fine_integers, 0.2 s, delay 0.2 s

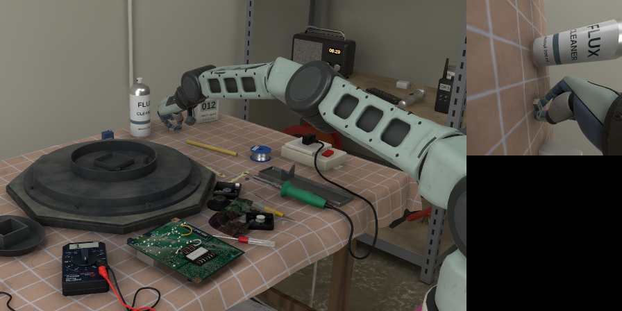R 1243 -353 12, 29 -51 -81, 89 45 4, 3, tips 11 28 105, 13 51 106, 5 37 62, -8 34 55, -18 33 50. Camera 21 763 577, 62 -69 -37, -73 -68 4
124274,-35282,1178,13557,21690,-3990,326,1102,2783,10543,1317,5067,10614,516,3670,6224,-827,3372,5532,-1790,3304,5000

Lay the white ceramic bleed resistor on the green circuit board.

124192,-35266,1408,13557,21711,-3993,0,1406,4195,10029,1518,3759,10102,517,3680,5850,-827,3373,5200,-1790,3304,4800
